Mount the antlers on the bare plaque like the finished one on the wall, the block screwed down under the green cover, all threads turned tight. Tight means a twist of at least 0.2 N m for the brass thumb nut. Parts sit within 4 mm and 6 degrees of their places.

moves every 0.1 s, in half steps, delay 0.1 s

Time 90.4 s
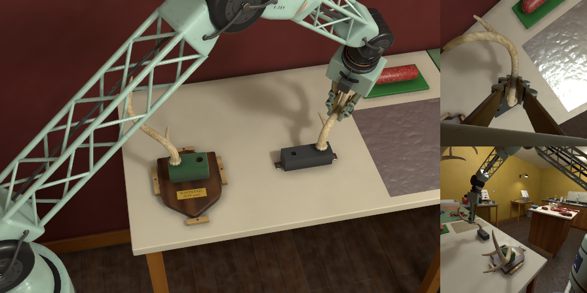C548 R573791543494597523583518448019e495643470

R484446498
R466448495
R434456488500502500500
R405466483
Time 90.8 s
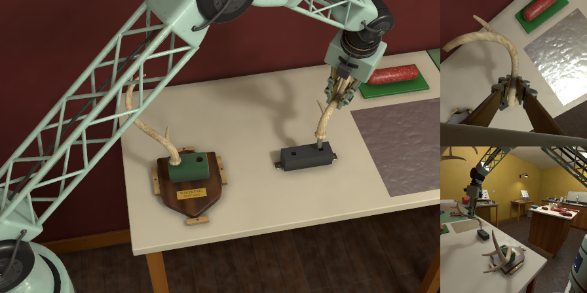C548 R569780543494597524584518448019e488634467

R384474480
R378480478499500502500
R376486479
R376484479499500504500
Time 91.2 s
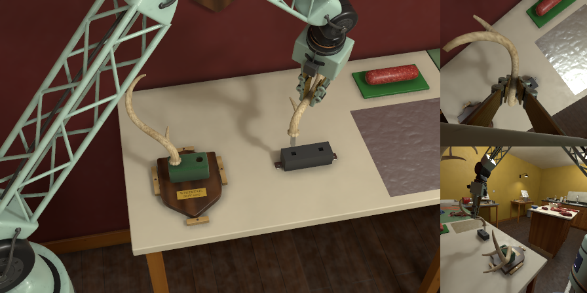C548 R545775539497597525583516447019e472617463

R377484480
R376484479
R376484479
R377484480499500504500
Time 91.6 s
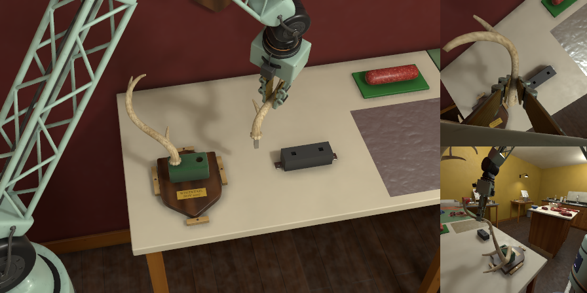C548 R520772534497597525583517446019e456605459

R380488482
R386494482
R404504485
R427516487499500504500
